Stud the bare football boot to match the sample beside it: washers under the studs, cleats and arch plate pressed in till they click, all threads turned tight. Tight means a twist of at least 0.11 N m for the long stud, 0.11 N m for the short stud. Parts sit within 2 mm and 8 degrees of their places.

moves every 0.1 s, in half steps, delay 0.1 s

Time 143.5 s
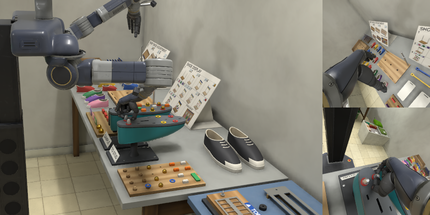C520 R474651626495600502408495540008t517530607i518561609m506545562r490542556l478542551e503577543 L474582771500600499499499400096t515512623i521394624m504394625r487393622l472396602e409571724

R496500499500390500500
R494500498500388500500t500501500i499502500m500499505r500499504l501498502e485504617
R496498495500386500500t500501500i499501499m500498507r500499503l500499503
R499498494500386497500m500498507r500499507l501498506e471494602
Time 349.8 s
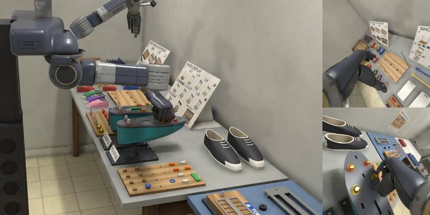C520 R513651624505600498582494442005t516533606i519560608m507545563r490542556l478542551e502586566 L474583771500600499499499400096t515512623i521394624m504394625r487393622l472396602e409571724

Rt504509496r500501500
R500500497499500502500t503507497i500493496
R500500497499494502500t501502499i500498499
R501500498499486502500t499499500i500501500r500499500
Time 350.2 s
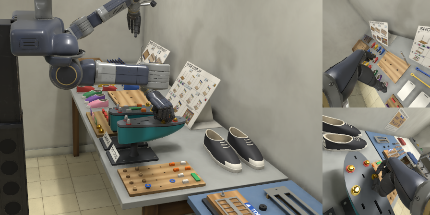C520 R513651624505600498581495442005t516533606i518560608m507545563r490543556l478542551e502586567 L474582771500600499499499400096t515512623i521394624m504394625r487393622l472396602e409571724

R501500498499464502500t499497501i500502500
R501500496499440502500t499496500i500503500e509476450
R502500494500414500500t500497500
R501500496500396500500e504462397
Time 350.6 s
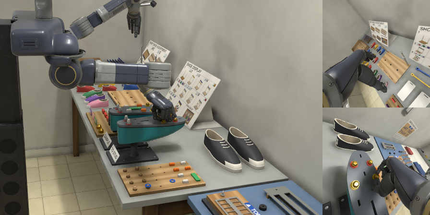C520 R514651625505600499594495466009t515530607i518562608m507545563r490542556l478542551e503583561 L474583771500600499499499400096t515512623i521394624m504394625r487393622l472396602e409571724

R499500494500386500500
R500498497500386500500e485464386
R500498497500394500500t501501500i500501500m500499502r500500502l500499501
R498500499500404500500m500499505r500500504l500498504e479454433
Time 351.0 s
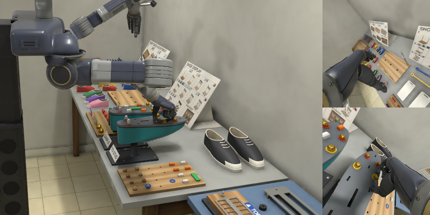C520 R514651625505600502589495545011t515528607i518564608m507545563r490542556l478542551e502575538 L474582771500600499499499400096t515512623i521394624m504394625r487393622l472396602e409571724

R500500500502420501500t502501500m500500506r500499503l501497504
R502496501503442500500m500500506r500499506l501499505
R503496500503458500500m499500506e492452511
R501498498502464501500m499499505r500500504l500500503
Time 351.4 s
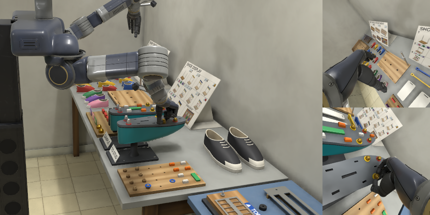C520 R514652625503600504549495587011t517529607i518565608m507545569r490541560l479539555e499565530 L474583771500600499499499400096t515512623i521394624m504394625r487393622l472396602e409571724

R503496500500466500500l500499502e500508493
R500498500501466498500r500500502l500500502
R498500499502462501500l500500502e506606457
R498500499500450500500e501638461 Le506498499
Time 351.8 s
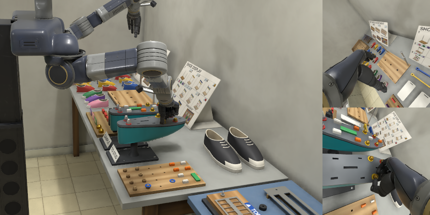C520 R514651625502600505524495597010t517529607i518565608m506543574r490540565l479539558e498565528 L474583771500600499499499400096t515512623i521394624m504394625r487393622l472396602e409571724

R498498499500436500500e496648485
R498498499500430500500e496628517
R497500500500420500500
R496502499498404499500
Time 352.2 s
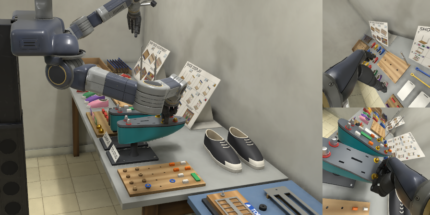C520 R514651625499600505481495598010t518529607i518565608m506543574r490540566l478539560e498594525 L474582771500600499499499400096t515512623i521394624m504394625r487393622l472396602e409571724

R496500499498392499500
R496500499500388500500
R496498499500398500500e513472623
R496496499498418499500
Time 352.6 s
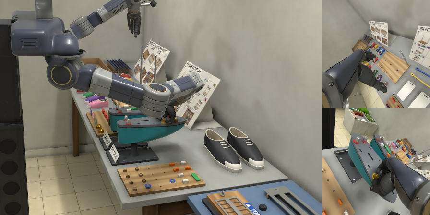C520 R514652626495600504419494558010t518529607i518565608m506543574r490540566l478539560e502599545 L474583771500600499499499400096t515512623i521394624m504394625r487393622l472396602e409571724

R498496499500446497500e501472574
R497498498500476497500
hold
hold
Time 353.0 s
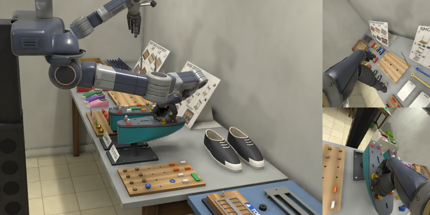C520 R513651626495600502402494519010t518529607i518565608m506543574r490540566l478539560e503593560 L474583771500600499499499400096t515512623i521394624m504394625r487393622l472396602e409571724

hold
R500500497500500500500
Rt500504500i500495500
Rt500505500
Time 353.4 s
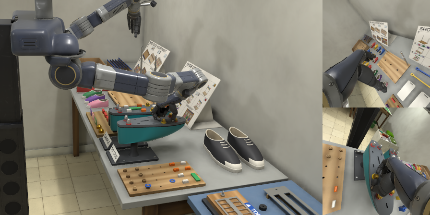C520 R513651626495600501402495519010t518529607i518565608m506543574r490540566l478539560e503593560 L474582771500600499499499400096t515512623i521394624m504394625r487393622l472396602e409571724

R498498496500502500500i500494500
R498498496500504500500t500498499i500499499
R497498498500508500500t501502498i501496498m500500499l500500499
R498500499500512500500t501506496i501493495m500500497r500500497l501500497
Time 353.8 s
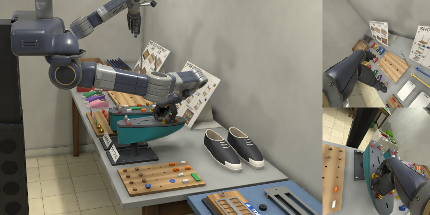C520 R513651626495600501402495520006t517531607i518561609m506543574r490540566l478539560e503593560 L474583771500600499499499400096t515512623i521394624m504394625r487393622l472396602e409571724

R500498497500520500500t501509496i502491495
R501498496500540500500m501500497
R501498496501562498500t501509496i502491496m501500497r500500497l501500498
R501498496501586498500m500500497l501500498e492514401
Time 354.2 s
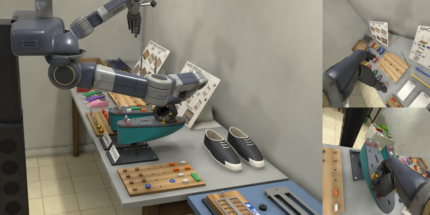C520 R513651626495600502407495538005t517532606i519560607m506543571r490540563l479539557e503595554 L474583771500600499499499400096t515512623i521394624m504394625r487393622l472396602e409571724

R501500496500602500500m500500497r500500497l500500498
R499500494502606501500m500500497r499500497l500500498e478498393
R499498494503602500500
R498498496502586501500m500500497r500501497l500501498e487456439
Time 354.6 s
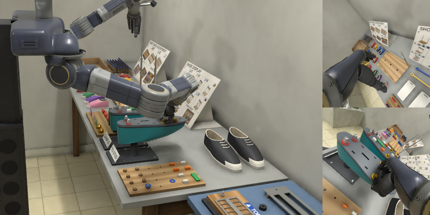C520 R514651626498600504454495589004t517533606i519560608m506543567r490540560l479539554e500596531 L474582771500600499499499400096t515512623i521394624m504394625r487393622l472396602e409571724

R498498496502568501500
R500500497500558500500e500436486
R500500497500554500500m500501498r499501499l500501499
R498500499500552500500e506420516
